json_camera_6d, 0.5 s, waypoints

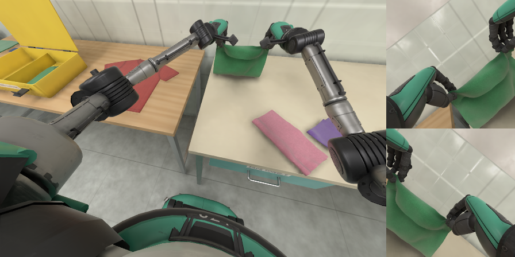R 314 -363 562, 4 -5 100, -2 -100 -5, 0, tips 15 43 122, 17 58 126, 3 54 124, -13 49 122, -27 51 109. L 134 -397 592, 30 0 95, -35 93 11, 0, tips 16 -36 125, 21 -52 126, 8 -51 126, -13 -47 121, -28 -49 109. Base. Head 14 49. Camera 1265, -4 -55 -83
{"right": {"position": [0.314, -0.363, 0.562], "rotation": [-0.999, 0.014, 0.042, -0.016, -0.999, -0.049], "gripper": 0.000, "thumb": [0.015, 0.043, 0.122], "index": [0.017, 0.058, 0.126], "middle": [0.003, 0.054, 0.124], "ring": [-0.013, 0.049, 0.122], "little": [-0.027, 0.051, 0.109]}, "left": {"position": [0.134, -0.397, 0.592], "rotation": [0.888, 0.364, -0.282, -0.348, 0.931, 0.106], "gripper": 0.000, "thumb": [0.016, -0.036, 0.125], "index": [0.021, -0.052, 0.126], "middle": [0.008, -0.051, 0.126], "ring": [-0.013, -0.047, 0.121], "little": [-0.028, -0.049, 0.109]}, "base": [0.000, 0.000, 0.000], "head": [0.248, 0.849]}

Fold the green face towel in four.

{"right": {"position": [0.303, -0.300, 0.564], "rotation": [-0.999, 0.009, 0.040, -0.006, -0.996, 0.085], "gripper": 0.000, "thumb": [0.019, 0.071, 0.107], "index": [0.020, 0.037, 0.117], "middle": [0.004, 0.045, 0.120], "ring": [-0.013, 0.049, 0.122], "little": [-0.027, 0.051, 0.109]}, "left": {"position": [0.122, -0.332, 0.594], "rotation": [0.889, 0.364, -0.277, -0.386, 0.922, -0.027], "gripper": 0.000, "thumb": [0.020, -0.073, 0.106], "index": [0.019, -0.029, 0.116], "middle": [0.005, -0.039, 0.119], "ring": [-0.013, -0.047, 0.121], "little": [-0.028, -0.050, 0.109]}, "base": [0.000, 0.000, 0.000], "head": [0.248, 0.849]}
